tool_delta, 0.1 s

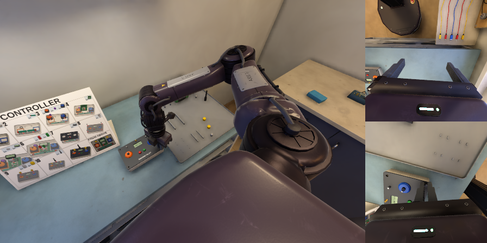R -101 600 327, -1 100 0, 83 0 -56, 8. L -397 416 -78, 0 100 0, -85 0 -53, 110. Base. Head -46 52. Camera 648, 0 78 62, 100 0 0

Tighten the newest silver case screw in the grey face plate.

R500500501499501557493 L500500500500500500500 B500500500
